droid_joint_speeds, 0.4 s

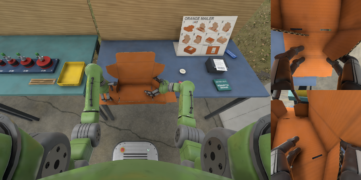R joints 16 -20 61 42 91 -95 16, 534 -100 818, 36 80 -48, 93 -32 16, 90, tips 18 -53 147, 18 53 146, -18 53 147, -18 -53 146. L joints 3 -16 57 64 58 -135 52, 469 186 806, -2 -12 -99, -100 -3 2, 64, tips 18 41 147, 18 -40 147, -18 -40 147, -18 40 147. Torso joints 689. Base. Head 0 60. Camera 96 1 1519, 50 0 -87, 0 -100 0

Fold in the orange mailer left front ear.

[0.00, 0.00, 0.00, 0.00, 0.00, 0.00, 0.00, 0.31, 0.000, 0.000, 0.000, 0.000, 0.000, 0.000, 0.000, 0.000, 0.000, 0.000, 0.000, 0.000, -0.25, 0.17, -0.03, -0.16, -0.02, 0.18, 0.14, 0.49, 0.000, 0.000, 0.000, 0.000, 0.000, 0.000, 0.000, 0.000, 0.000, 0.000, 0.000, 0.000, 0.000, 0.000, 0.000, 0.000, 0.00, 0.00]
